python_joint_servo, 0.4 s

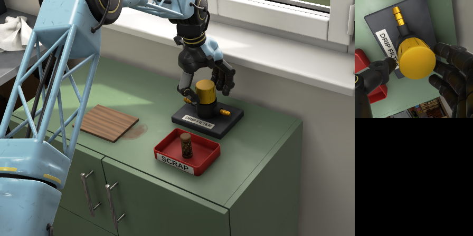R joints -24 57 -13 68 8 47 35, 909 240 908, 16 -4 -99, 91 -37 16, 57, tips 0 -41 175, 30 39 178, 0 39 178, -30 39 178. Torso joints 530. Camera -159 -536 1815, 61 51 -60, 58 -81 -9
arm.servo_j([-0.421, 0.997, -0.222, 1.195, 0.141, 0.821, 0.607])
arm.gripper.move(0.057)
arm.move_thumb(0.000, -0.041, 0.175)
arm.move_index(0.030, 0.039, 0.178)
arm.move_middle(0.000, 0.039, 0.178)
arm.move_ring(-0.030, 0.039, 0.178)
torso.move(0.530)

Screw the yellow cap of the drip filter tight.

arm.servo_j([-0.296, 0.957, -0.022, 1.262, -0.034, 0.686, -0.037])
arm.move_thumb(0.000, -0.042, 0.176)
